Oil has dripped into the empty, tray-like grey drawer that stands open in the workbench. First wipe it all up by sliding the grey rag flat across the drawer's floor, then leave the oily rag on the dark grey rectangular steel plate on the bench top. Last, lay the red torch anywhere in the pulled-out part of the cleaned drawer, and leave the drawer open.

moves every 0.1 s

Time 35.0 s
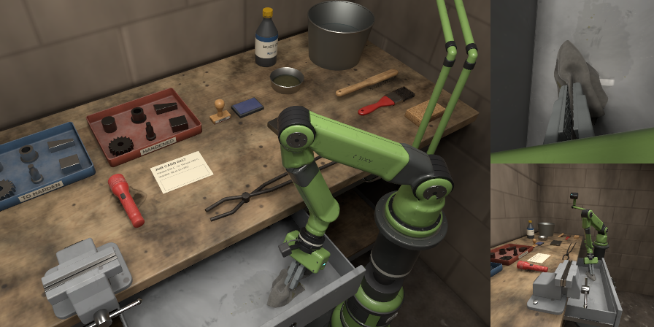C546 R529754380467585459427505568007

R497501522503500503500
R494501522504502503500
R488501519506506505500
R482501516508509507500
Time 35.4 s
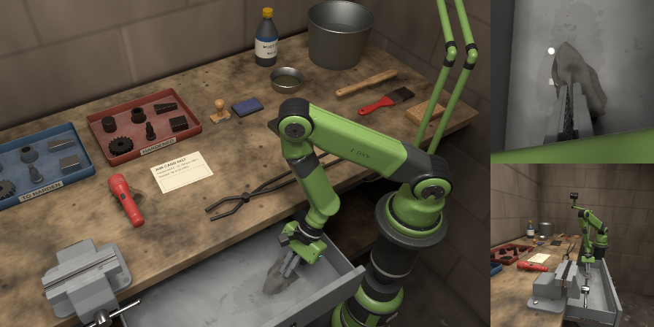C546 R525754389460586467431495572007

R480501510507510508500
R478500505505510509500
R477500498502510510500
R478500493500508510500
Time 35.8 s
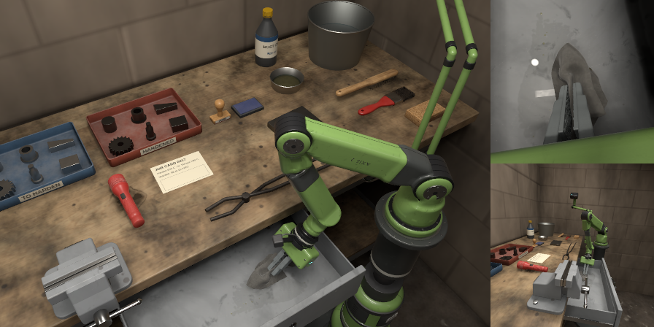C546 R516754390445581479443482581007

R478500490498506509500
R478500489496504508500
R479500487495502506500
R480500485494500505500
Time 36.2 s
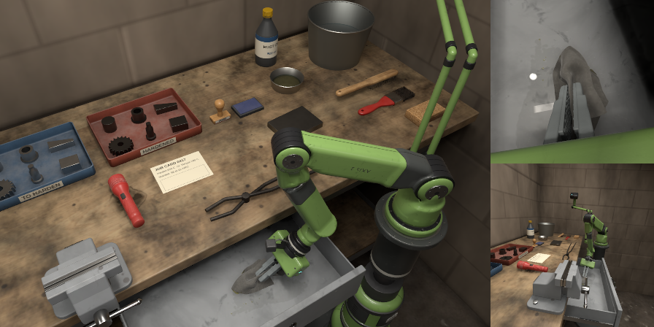C546 R508754385436573478449481584007

R481500484493499504500
R481500484493499504500
R485501482494499502500
R489501480494499500500
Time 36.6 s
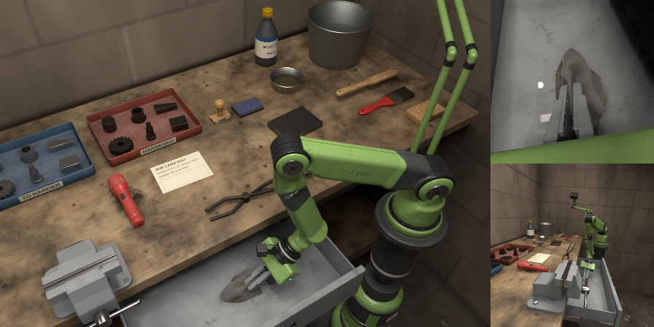C546 R501753378433568471449487585007

R491501478495499499500
R492501477496500498500
R491501479497500498500
R489501482498500498500
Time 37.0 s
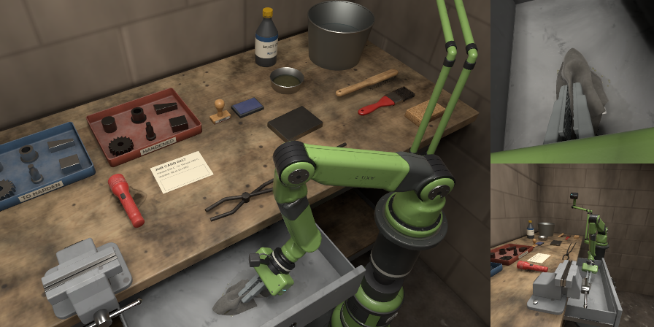C546 R497753370434568467449492586007

R487501484
R486501486
R489502491
R494502494
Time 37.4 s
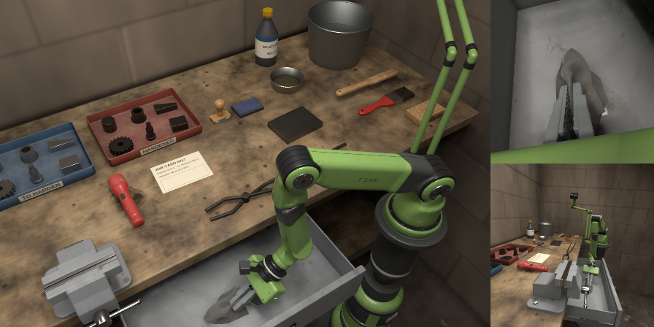C546 R492753365435568467449492586007

hold
hold
hold
hold
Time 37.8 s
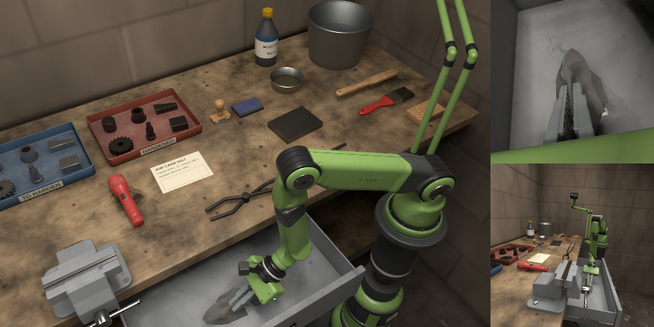C546 R491753365435568467449492586007

hold
hold
hold
hold
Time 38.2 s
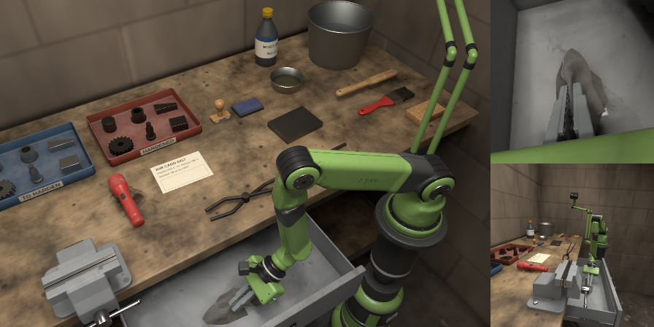C546 R491753365435568467449492586007

hold
hold
hold
hold
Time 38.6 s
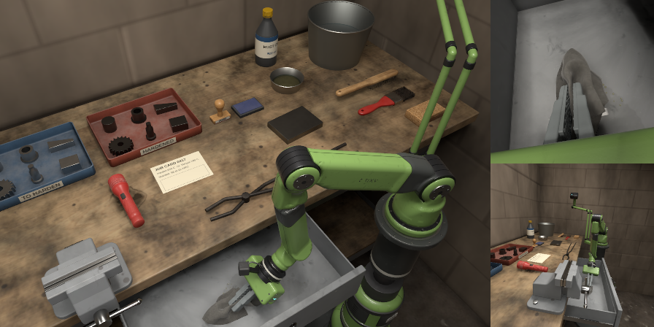C546 R491753365435568467449492586007

hold
hold
hold
hold
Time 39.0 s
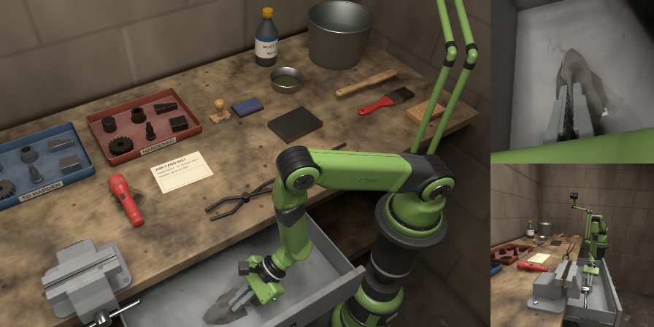C546 R491753365435568467449492586007

hold
hold
hold
hold
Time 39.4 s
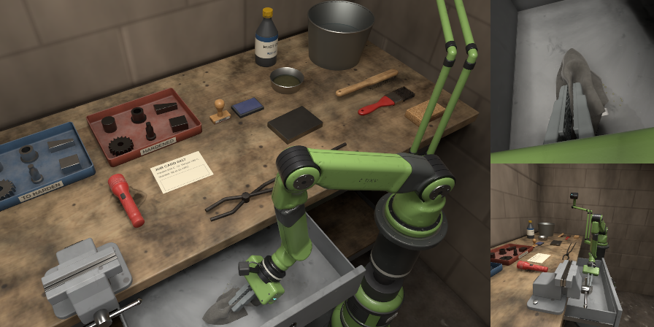C546 R491753365435568467449492586007

hold
hold
hold
hold
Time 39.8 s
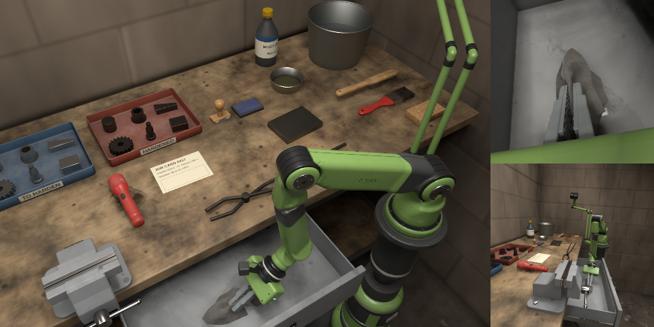C546 R491753365435568467449492586007

hold
R499501500499500500500
R497501503498502502500
R493502507497505504500
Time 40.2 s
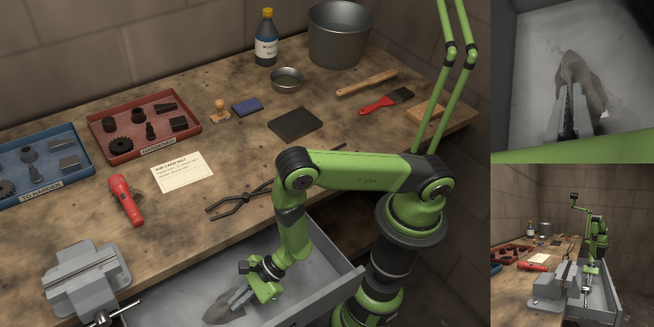C546 R490753366432566467451493587007

R491501511497507506500
R490501514496508507500
R493502514497506506500
R497502514498504504500
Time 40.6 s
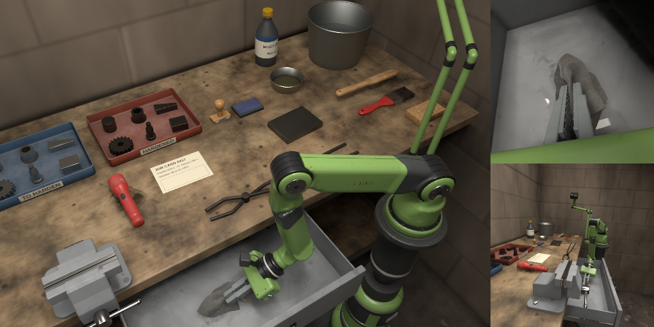C546 R487753371424558471460493591007

R501502514
R504502513
R506502512
R507503511
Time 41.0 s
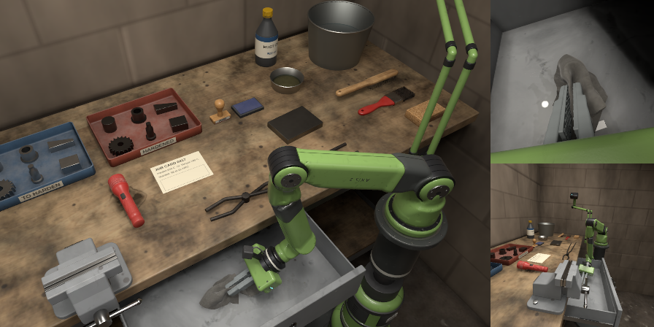C546 R488753376423557471461493592007

R509503510
R511502508
R512502508
R513502507
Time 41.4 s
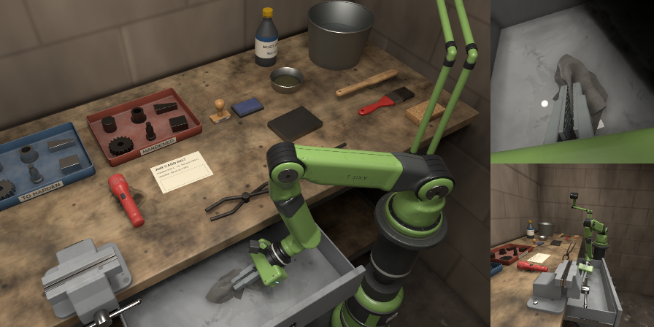C546 R492753380423557471461493592007

R514502507
R514503506500499498500
R517503505501497496500
R521503503503495494500
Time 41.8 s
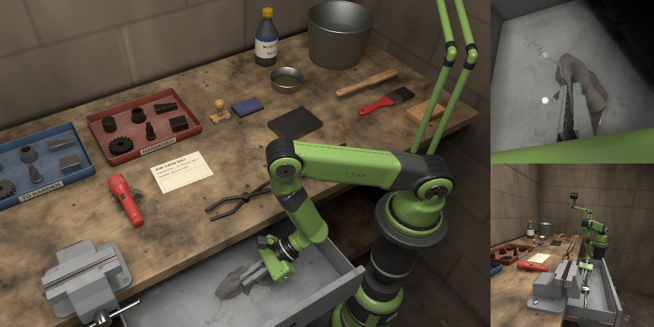C546 R499753383425559470458493591007

R523502502503494494500
R524502501503494493500
R525502502502493492500
R525502501501493491500
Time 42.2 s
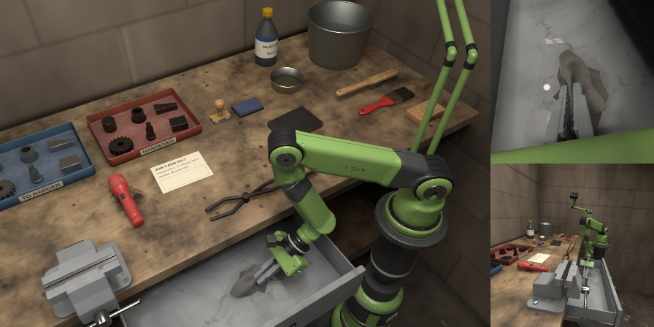C546 R508753384434567466449494586007

R525502500500493491500
R527502499499492489500
R528502500498491488500
R527501500498491488500
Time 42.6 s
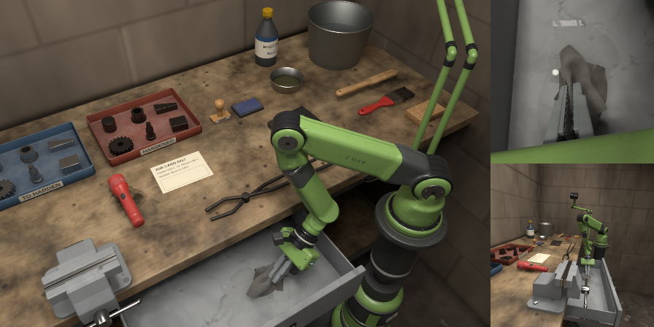C546 R519754384449575458439503580007

R525502499498491487500
R523502498499491487500
R521501499499490487500
R520501500500490488500
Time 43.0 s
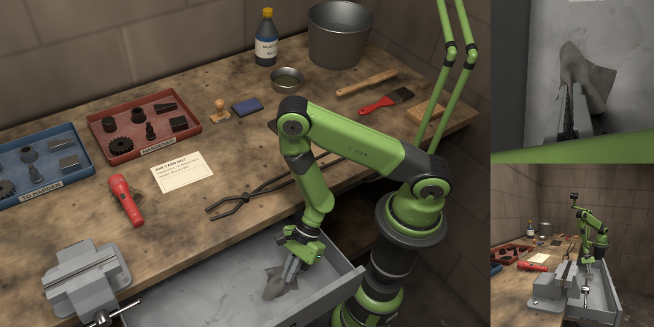C546 R528754383469582451431516570007

R514502501500493491500
R509502500500496494500
R505501500
hold
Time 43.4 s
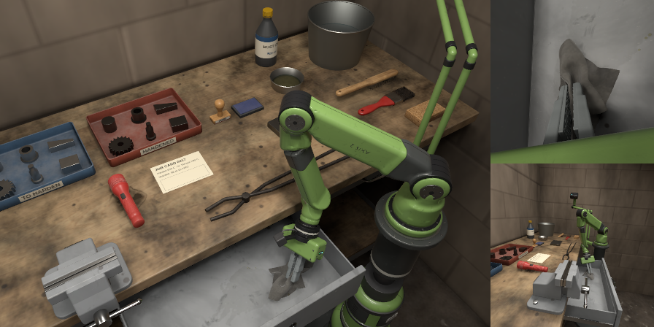C546 R531754383477584450429520567007

hold
hold
hold
hold
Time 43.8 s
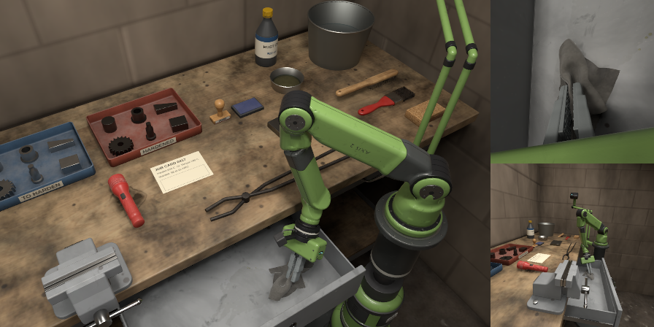C546 R531754383477584450429520567007

hold
hold
hold
hold
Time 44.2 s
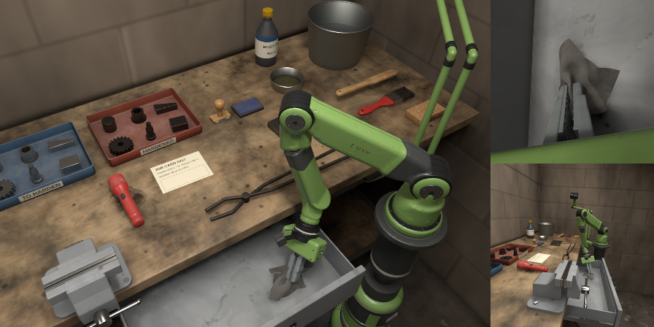C546 R531754383477584450429520567007

hold
hold
hold
hold
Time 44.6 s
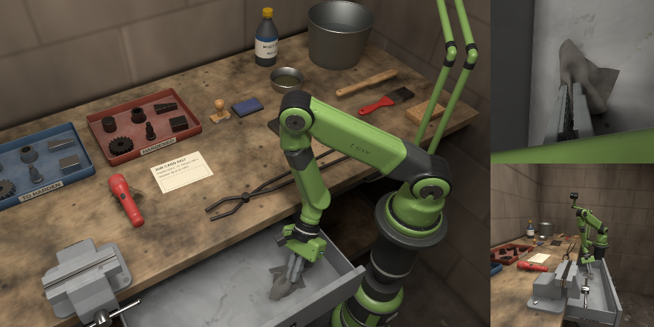C546 R531754383477584450429520567007

hold
hold
hold
R503501500503500498500
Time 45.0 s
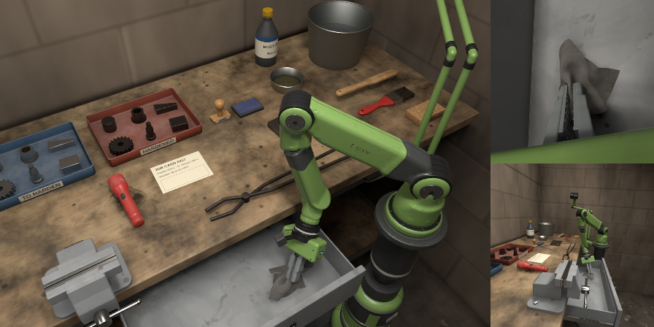C546 R531754383477584451429520567007

R506501499505501496500
R509502498507502495500
R510502500508503494500
R506501504509505495500
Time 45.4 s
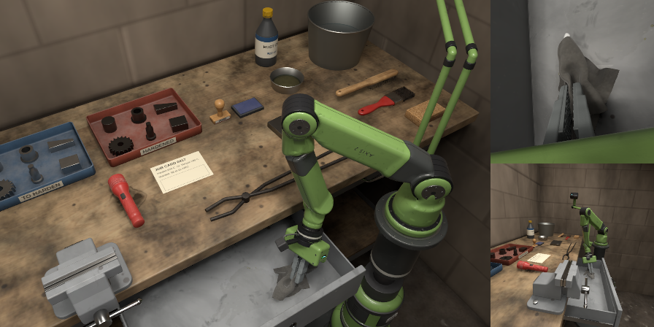C546 R534754383481590460433518572007

R501501508508508497500
R496501511507510500500
R492501513507511502500
R487501513506511505500
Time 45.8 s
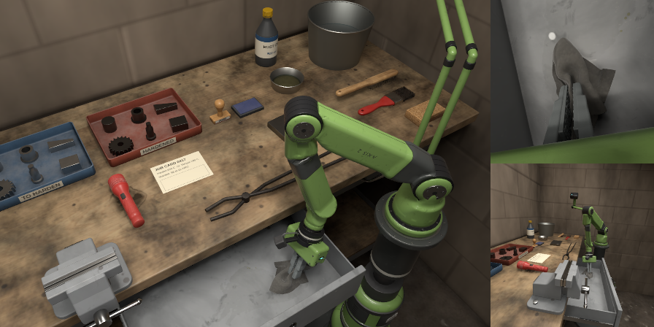C546 R532755388475593473444509582007

R483501513505512507500
R482500512504511509500
R481500510504510510500
R481500509504510510500
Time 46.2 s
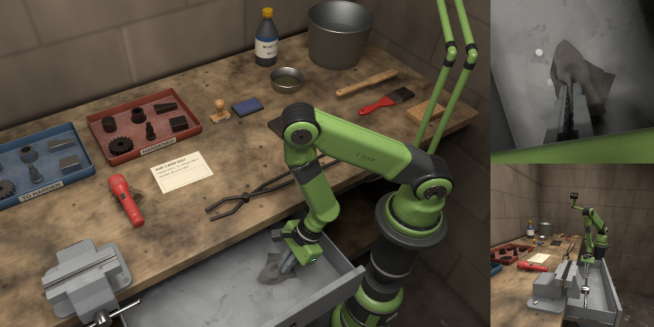C546 R524755393460590483457497590007

R480500507504510510500
R481499505503508510500
R482499504503506510500
R484500502502504510500
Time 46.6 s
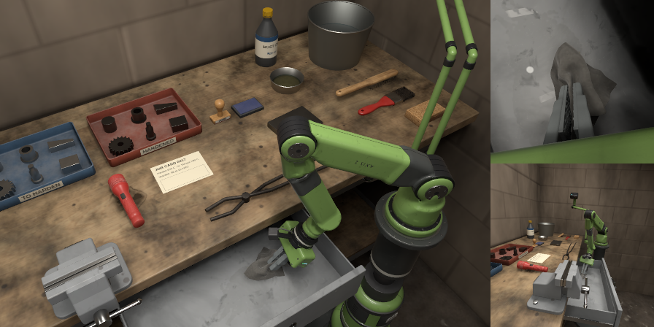C546 R516754395446584492468488594007

R485500500502503510500
R486500499502503509500
R486500498501502509500
R487500497500501508500
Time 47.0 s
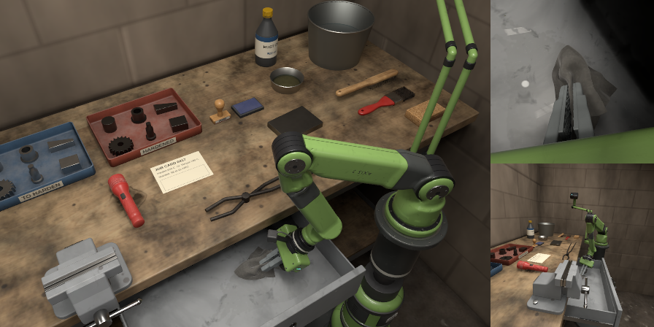C546 R510754395435576496473482595007

R489500496500501506500
R489500495499500505500
R490500495498499504500
R491500495497499503500
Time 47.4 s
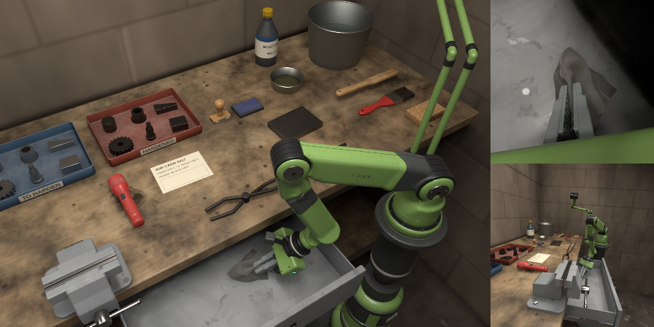C546 R506754393430571494474482595007

R490500494497499503500
R490500494498499504500
R490501494498499504500
R491501492497499503500
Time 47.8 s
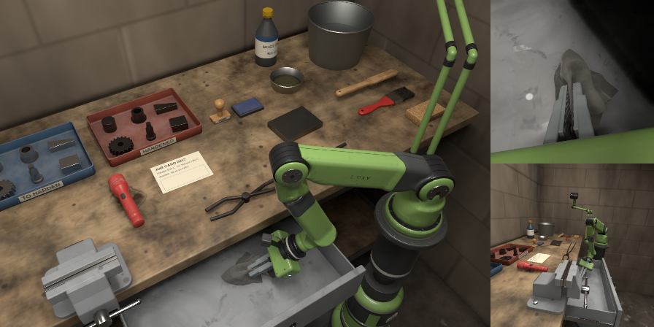C546 R502754390426567491474484595007

R491500490497499502500
R491501489497499502500
R490501489496498502500
R491501488496498502500
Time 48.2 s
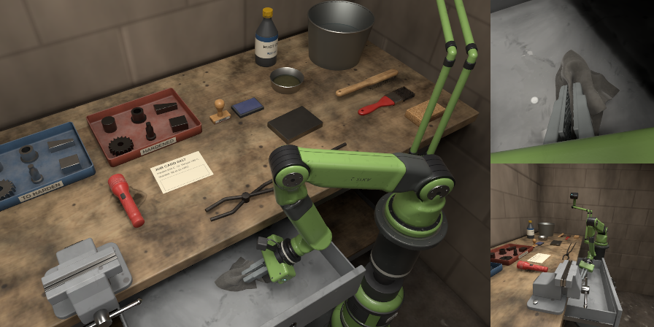C546 R498753386424564486473488595007

R491501488496498502500
R491501486496497501500
R491501485496496501500
R492501483495495501500
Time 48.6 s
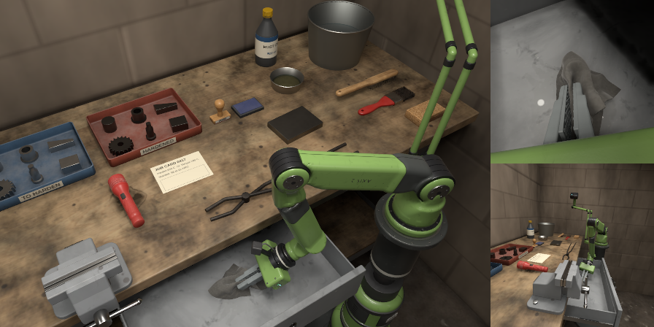C546 R494753380423561479469493595007

R493502482494495501500
R492502482495494501500
R493502483496494500500
R493502484497495500500
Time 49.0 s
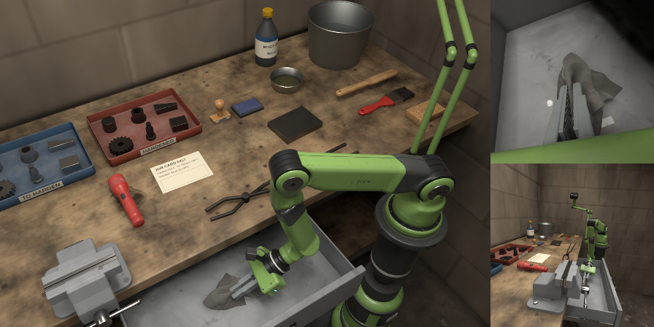C546 R491753373424558470462498592007

R492502485498496500500
R492502486499496499500
R492502487499496499500
R493503488
